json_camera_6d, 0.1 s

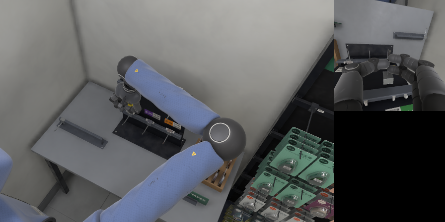R -189 -15 1415, -23 45 86, -86 -50 3, 0, tips 0 -11 159, 15 7 160, -15 7 160. Base. Camera 1533, 8 -56 -82
{"arm": {"position": [-0.189, -0.015, 1.415], "rotation": [-0.445, 0.740, -0.504, -0.864, -0.502, 0.026], "gripper": 0.000, "thumb": [0.000, -0.011, 0.159], "index": [0.015, 0.007, 0.160], "middle": [-0.015, 0.007, 0.160]}, "base": [0.000, 0.000, 0.000]}

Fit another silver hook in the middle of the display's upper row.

{"arm": {"position": [-0.144, -0.028, 1.392], "rotation": [-0.444, 0.738, -0.508, -0.868, -0.496, 0.038], "gripper": 0.000, "thumb": [0.000, -0.002, 0.152], "index": [0.015, -0.001, 0.155], "middle": [-0.015, -0.001, 0.156]}, "base": [0.000, 0.000, 0.000]}
